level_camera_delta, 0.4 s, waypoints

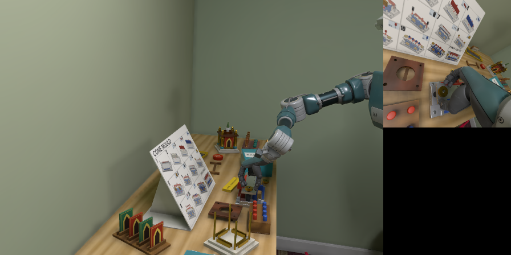R 241 529 1258, 0 100 0, -70 0 72, 39, tips 15 20 124, 23 73 125, 7 73 125, -10 41 62, -21 39 58. Base. Camera 617, 1 24 97, 100 -3 0

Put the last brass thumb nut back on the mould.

R516477536500478500499t500500500i500500500m500500500r500500504l501501502 B500500500
